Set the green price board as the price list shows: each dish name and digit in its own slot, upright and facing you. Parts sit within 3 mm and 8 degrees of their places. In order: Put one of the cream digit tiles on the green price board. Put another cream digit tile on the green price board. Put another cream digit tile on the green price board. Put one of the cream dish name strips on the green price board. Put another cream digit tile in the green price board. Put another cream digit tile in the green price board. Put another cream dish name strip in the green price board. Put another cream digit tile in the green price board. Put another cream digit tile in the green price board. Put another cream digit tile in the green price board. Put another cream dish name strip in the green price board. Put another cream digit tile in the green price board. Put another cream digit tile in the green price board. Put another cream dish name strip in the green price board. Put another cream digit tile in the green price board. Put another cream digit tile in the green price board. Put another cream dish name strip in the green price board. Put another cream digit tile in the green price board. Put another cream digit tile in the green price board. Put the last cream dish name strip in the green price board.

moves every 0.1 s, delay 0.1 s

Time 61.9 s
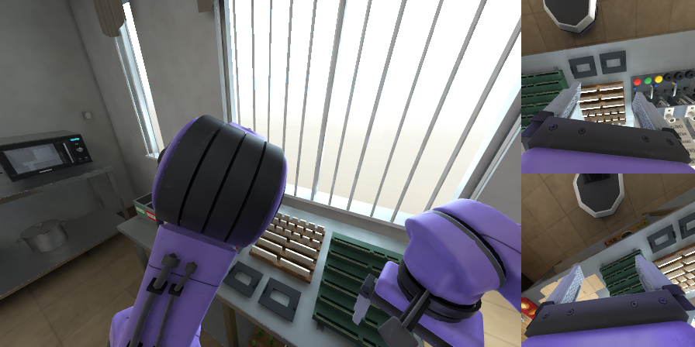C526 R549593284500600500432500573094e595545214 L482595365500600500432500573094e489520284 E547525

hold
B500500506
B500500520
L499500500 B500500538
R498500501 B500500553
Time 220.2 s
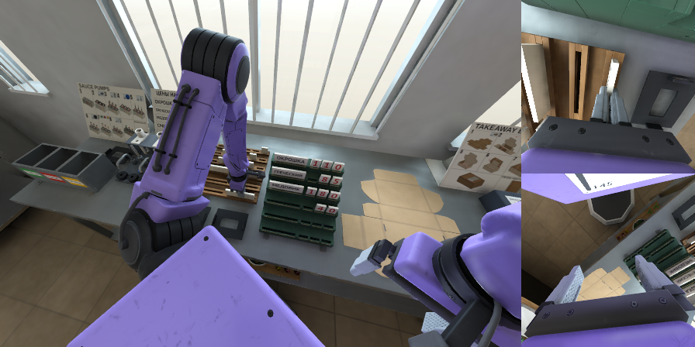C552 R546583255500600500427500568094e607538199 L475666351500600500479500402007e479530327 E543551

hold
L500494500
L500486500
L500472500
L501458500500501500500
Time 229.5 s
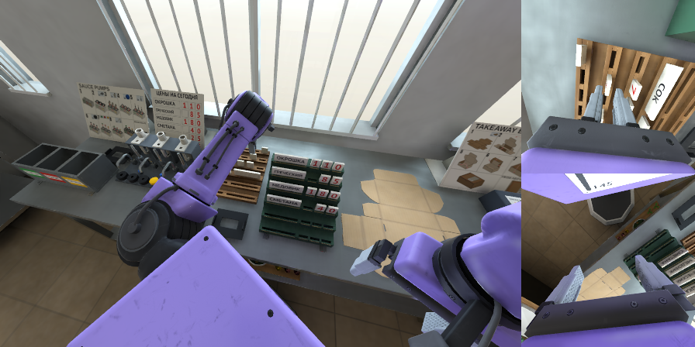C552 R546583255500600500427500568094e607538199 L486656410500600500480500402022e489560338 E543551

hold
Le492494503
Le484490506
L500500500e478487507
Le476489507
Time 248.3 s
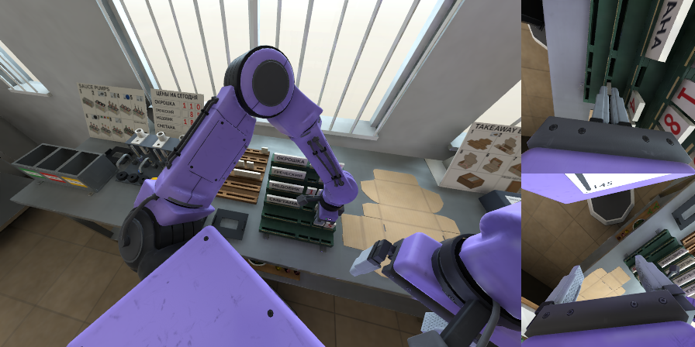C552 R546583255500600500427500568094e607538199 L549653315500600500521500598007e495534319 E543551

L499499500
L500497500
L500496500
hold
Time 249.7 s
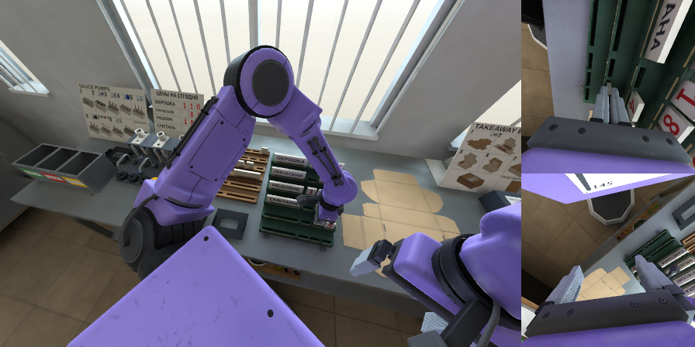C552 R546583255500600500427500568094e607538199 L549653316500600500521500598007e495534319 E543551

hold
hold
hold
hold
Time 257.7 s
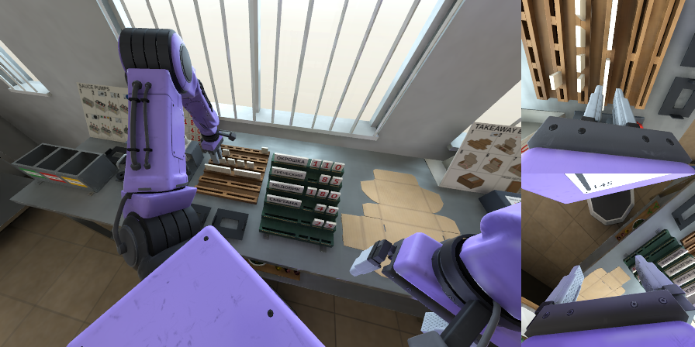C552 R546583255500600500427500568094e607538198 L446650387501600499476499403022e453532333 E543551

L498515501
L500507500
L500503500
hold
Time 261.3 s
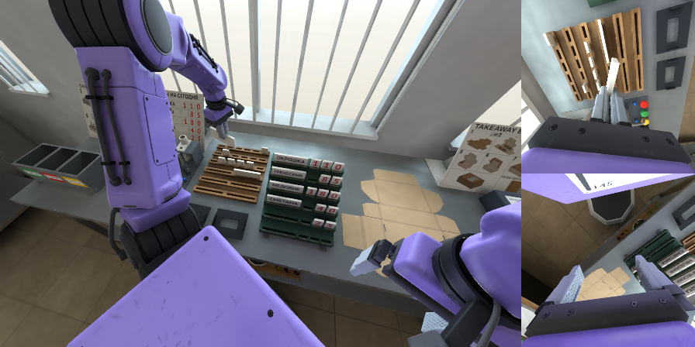C552 R546583255500600500427500568094e607538199 L462613386500600500437500423007e455515315 E543551

L563492484500553500500e499497497
L559496479500553500500e498499498
L554496474500553499500
L548496469500553499500
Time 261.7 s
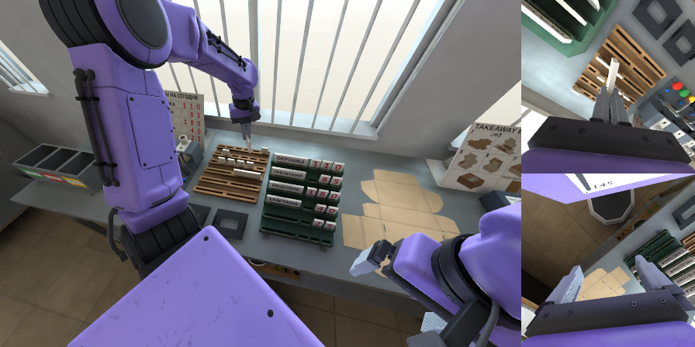C552 R546583255500600500427500568094e607538199 L485610379500600500402500480007e455513313 E543551

L543497464499553499500
L538497458499553500500
L533497453500553500500
L528497448500553500500e481498495
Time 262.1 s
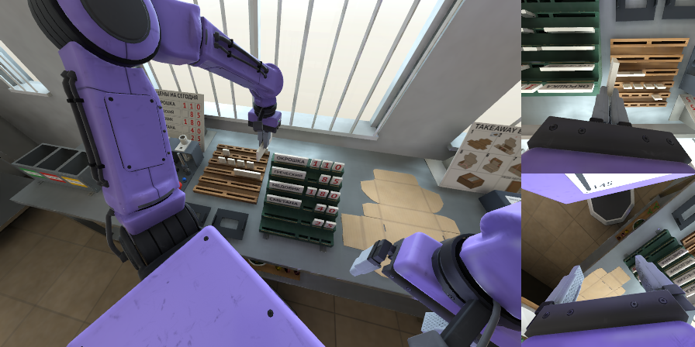C552 R546583255500600500427500568094e607538199 L501608366500600500412500547007e453512311 E543551

L523498443499553499500e469507506
L519500439499553500500e460517519
L515506438499552499500e468520522
L513521442500548500500e487516521
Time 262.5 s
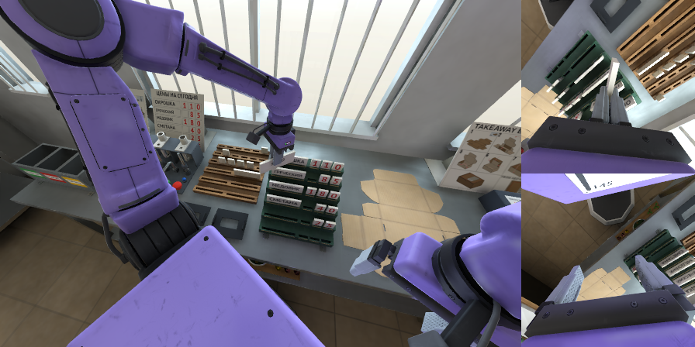C552 R546583255500600500427500568094e607538199 L508608347500600500455500589007e443514312 E543551

L511539447499542500500
L509555459499532500500
L506564471499522499500
L503564484499512499500e539515522
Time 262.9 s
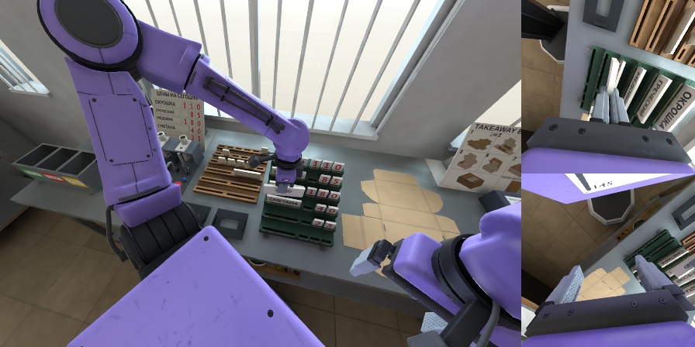C552 R546583255500600500427500568094e607538199 L513620328499600501510499600007e444519320 E543551

L501559491499506499500e539517520
L499549496e534516515
L499539499e529513510
L499526500e521509506
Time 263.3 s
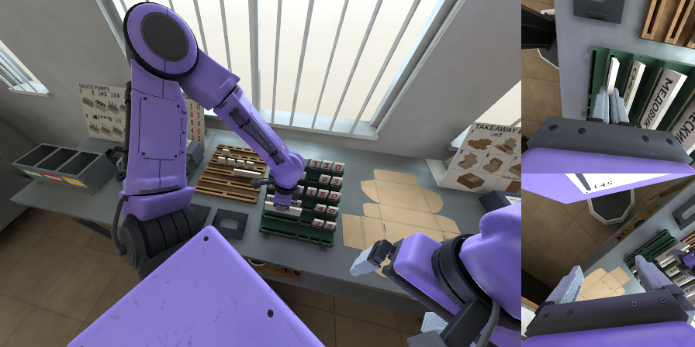C552 R546583255500600500427500568094e607538198 L514644323500600499522501598007e458525327 E543551

L499516500e514506503
L499508500e507503502
Le503502501
L500501501
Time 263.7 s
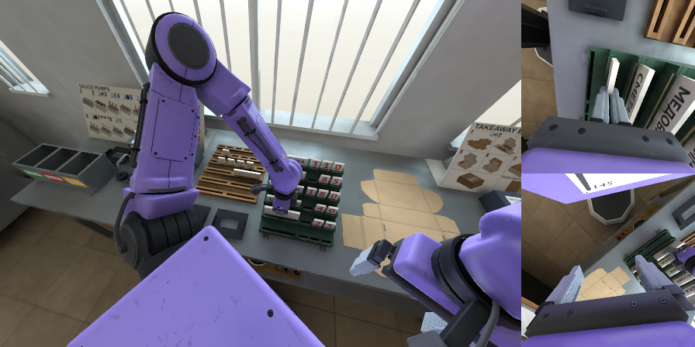C552 R546583255500600500427500568094e607538199 L514650323500600500521500598007e464528329 E543551

hold
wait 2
L500501500
L500504500
L500506500
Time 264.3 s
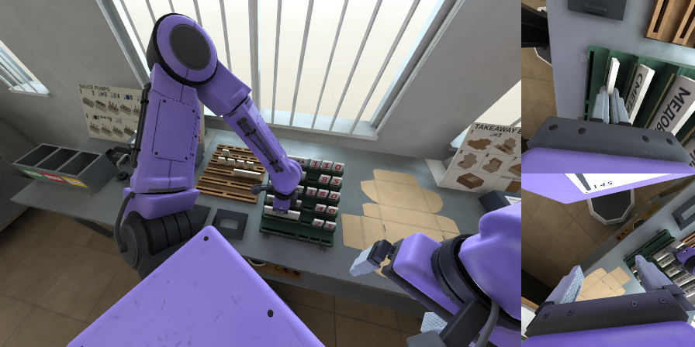C552 R546584255500600500427500568094e607538199 L514650323500600500521500598007e464528330 E543551

L500506500
L500506500
L500506500
L500506500
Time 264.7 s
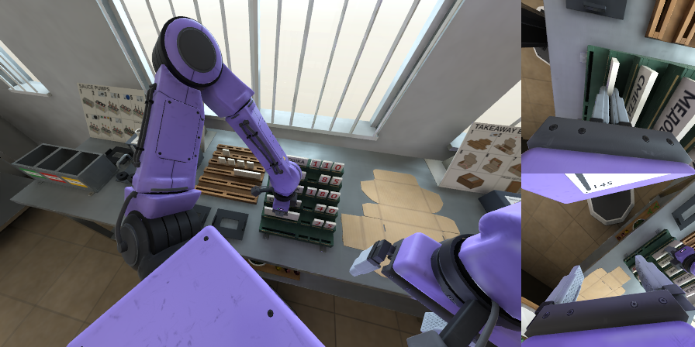C552 R546584255500600500427500568094e607538199 L514652323500600500521500598007e466529330 E543551

L500506500
L500507500
L500507500
L500505500
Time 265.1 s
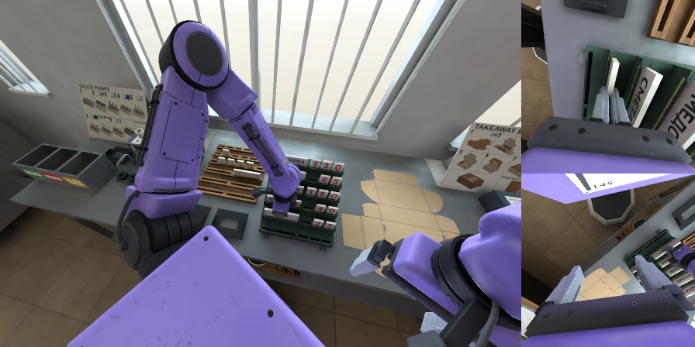C552 R546584255500600500427500568094e607538199 L514655323500600500521500598007e469530330 E543551

hold
hold
L500500500501500500500
hold
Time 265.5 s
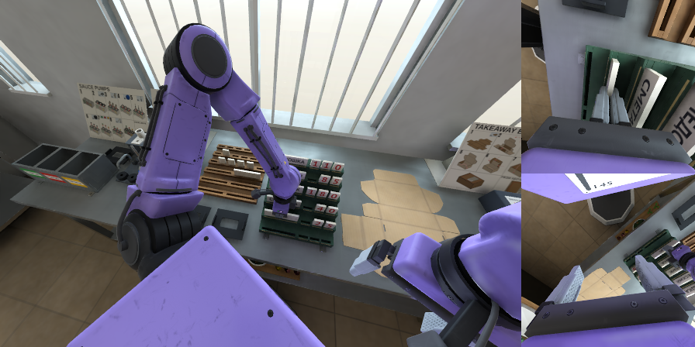C552 R546584255500600500427500568094e607538199 L514657323500600500521500598007e470531331 E543551

hold
hold
L500500500500500500515
hold
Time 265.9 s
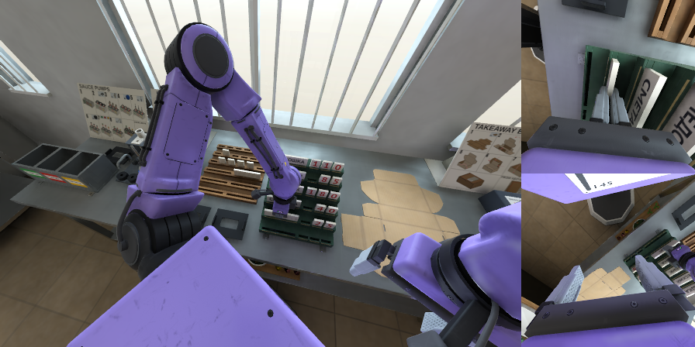C552 R546584255500600500427500568094e607538199 L514657323500600500521500598007e470530330 E543551

hold
hold
L500497500
L500491500
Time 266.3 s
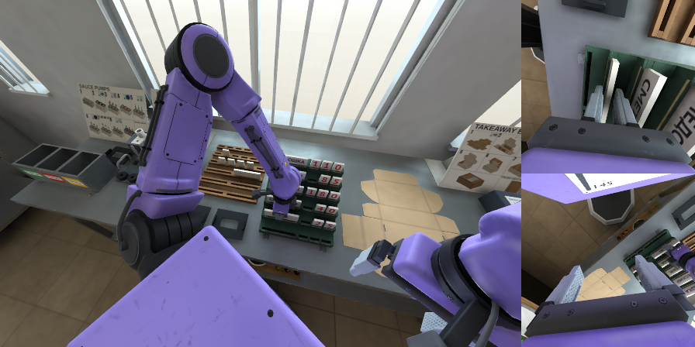C552 R546584255500600500427500568094e607538199 L514657323500600500521500598022e471530330 E543551

L499481500500499500500e480493498
L497468501500498500500
L491460506500491500500
L482459513500481500500
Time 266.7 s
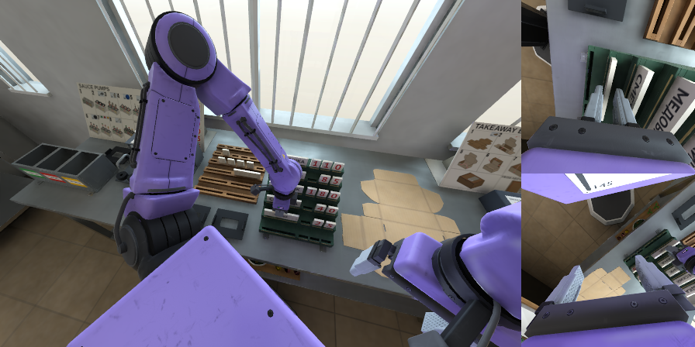C552 R546583255500600500427500568094e607538199 L514648323500600501519499598022e464527329 E543551

L472467521499468501500
L462480529499457501500e461486482
L457492534499450501500e470489483
L454502537500447501500e480491486
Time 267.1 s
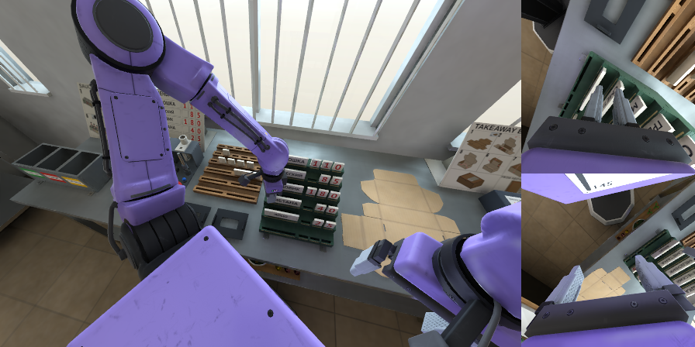C552 R546583255500600500427500568094e607538199 L505637330500600500484500599022e448521323 E543551

L455506538500447501500e490493489
L457508540501446501500e496495493
L460508542501446501500
L462508544501446501500
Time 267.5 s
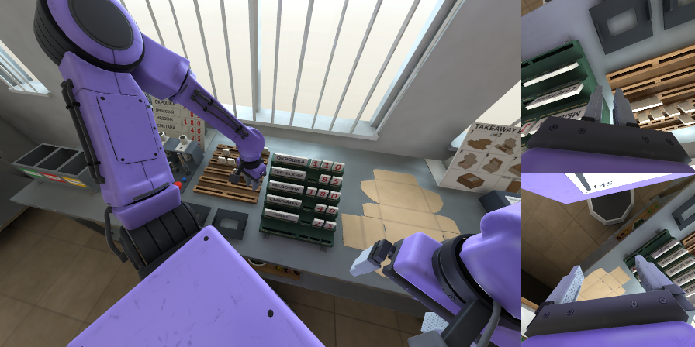C552 R546583255500600500427500568094e607538199 L487639346501600499420501560022e442518318 E543551

L464508546500447501500
L467509547500447501500e507508512
L470509549500447501500e508511516
L473508550501447501500e510514518
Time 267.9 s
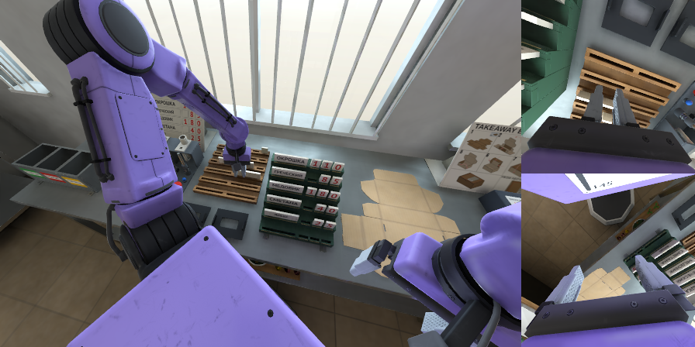C552 R546583255500600500427500568094e607538199 L474642362500600499400500495022e443520321 E543551

L476508552501447501500
L479508554501447500500
L481509553501449500500
L483510550501453500500
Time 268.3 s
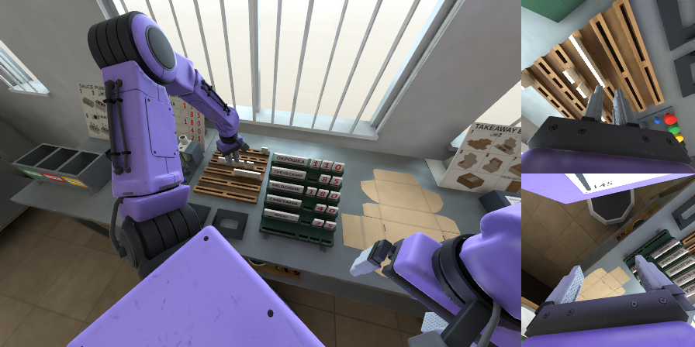C552 R546583255500600500427500568094e607538199 L465645382500600499426500433022e448526328 E543551

L486511544501459501500
L488512537501466500500e508526519
L492515527501474500500e505524516
L495519517501483500500e502522513
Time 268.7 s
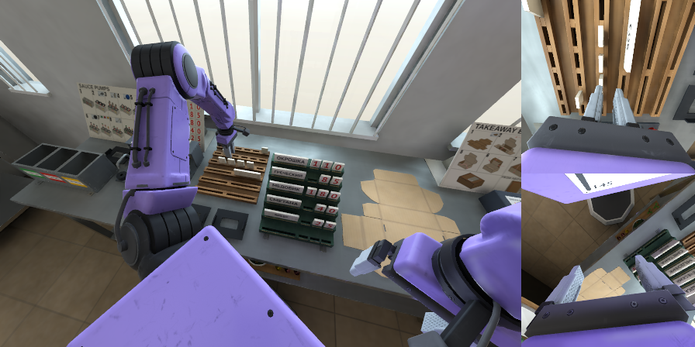C552 R546583255500600500427500568094e607538198 L460649396500600499465499407022e453536336 E543551

L497519509e503517509
L499515503501497500500
L500509501
L500505499
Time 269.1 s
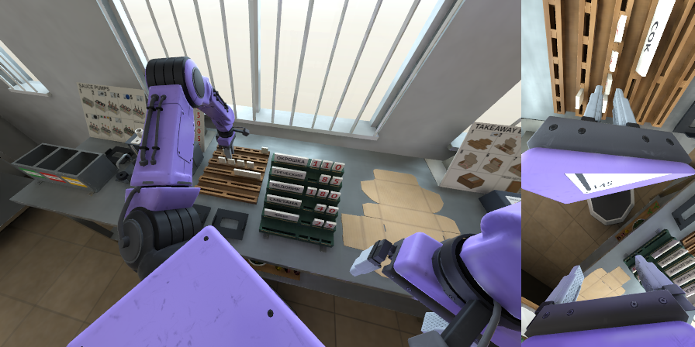C552 R546583255500600500427500568094e607538198 L458656401500600500480500402022e453543340 E543551

L500502499
hold
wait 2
L500505500
L500511499
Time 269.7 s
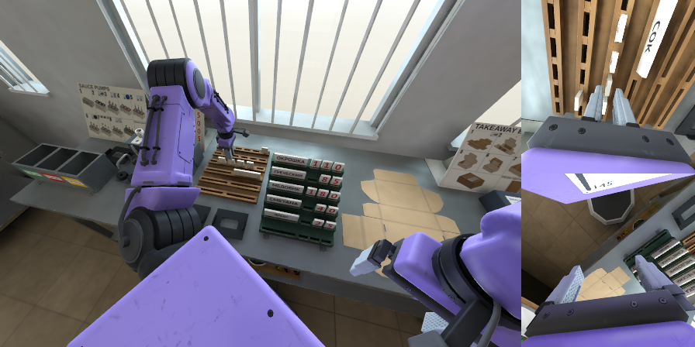C552 R546583255500600500427500568094e607538199 L458657401500600500480500402022e454543341 E543551

L500519499
L501522500
L500520500
L500514500
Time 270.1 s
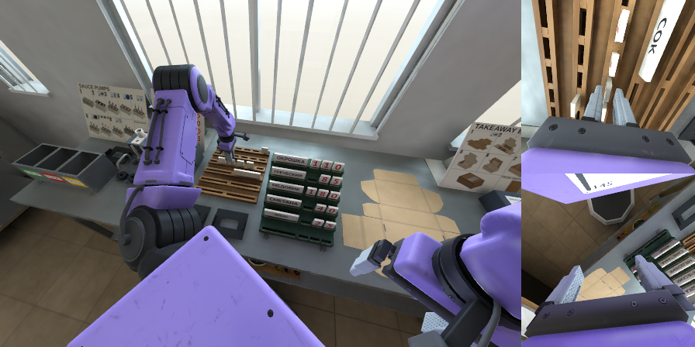C552 R546583255500600500427500568094e607538199 L458663401500600500480500402022e454547342 E543551

L500507500
hold
hold
L500500499500501500478
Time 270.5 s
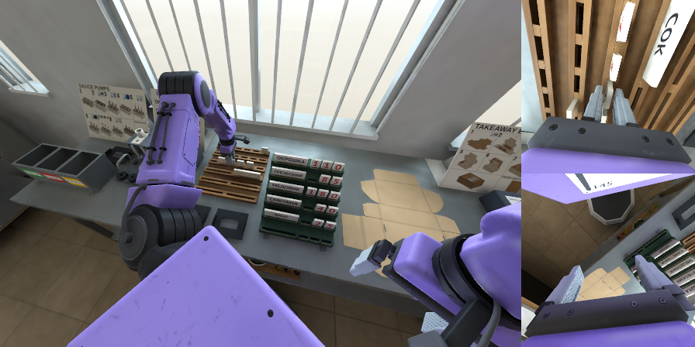C552 R546583255500600500427500568094e607538199 L458666401500600500480500402022e454550343 E543551

hold
hold
hold
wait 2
L500494500
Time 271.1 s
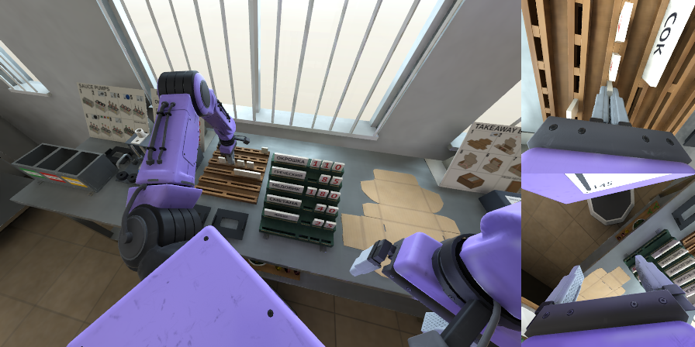C552 R546583255500600500427500568094e607538199 L458666401500600500479500402007e454550343 E543551

L500487500
L500473500
L501462497499501500500
L505450489499507500500
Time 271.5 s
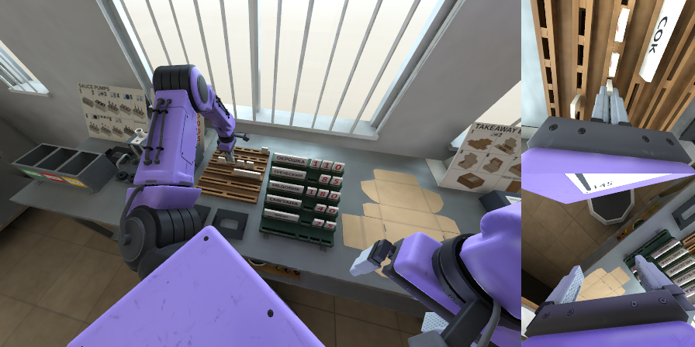C552 R546583255500600500427500568094e607538198 L458660401500600500479500402007e454547342 E543551

L509444477499514500500
L515447460500525500500e491449464
L519457445500533501500e489451459
L523472433499540501500
